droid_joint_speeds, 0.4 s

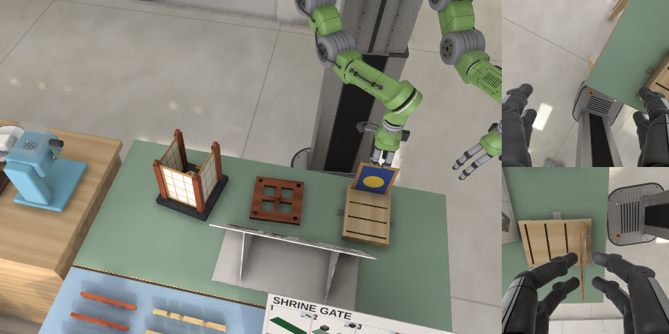R joints -31 -22 67 63 127 139 -15, 410 -2 987, -1 0 -100, -99 12 1, 16, tips 18 -16 146, 18 16 146, -18 16 147, -18 -16 147. L joints 15 -33 80 62 127 138 -139, 427 290 1010, 0 0 -100, 32 -95 0, 126, tips 18 74 147, 18 -74 147, -18 -74 147, -18 74 147. Torso joints 844. Base. Camera 1245 -310 2031, -59 -5 -80, -9 100 0

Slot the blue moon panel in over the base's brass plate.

[0.01, 0.02, -0.03, -0.01, 0.02, -0.03, 0.01, 0.87, 0.000, 0.000, 0.000, 0.000, 0.000, 0.000, 0.000, 0.000, 0.000, 0.000, 0.000, 0.000, 0.00, 0.00, 0.00, 0.00, 0.00, 0.00, 0.00, 0.00, 0.000, 0.000, 0.000, 0.000, 0.000, 0.000, 0.000, 0.000, 0.000, 0.000, 0.000, 0.000, 0.000, 0.000, 0.000, 0.000]
